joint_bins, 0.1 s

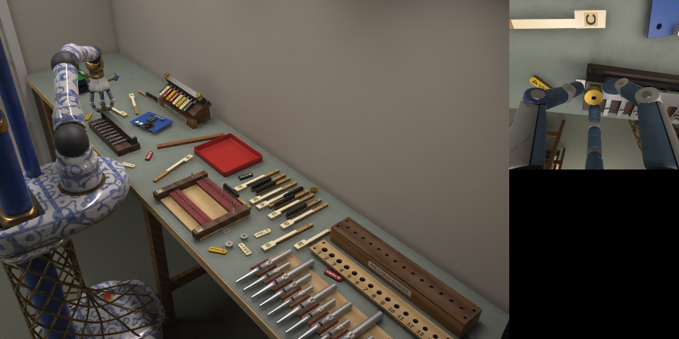R joints -72 59 -23 56 21 69 162, 355 537 84, 0 -1 -100, -35 -93 1, 32, tips 0 -24 146, 21 10 145, -21 13 146. Torso joints 579. Base. Camera -298 -1533 1153, 48 67 -57, 81 -59 -2

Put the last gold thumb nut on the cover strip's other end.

128 128 128 128 128 128 128 67 128 128 128 128 128 128 128 128 128 128 128 128 128
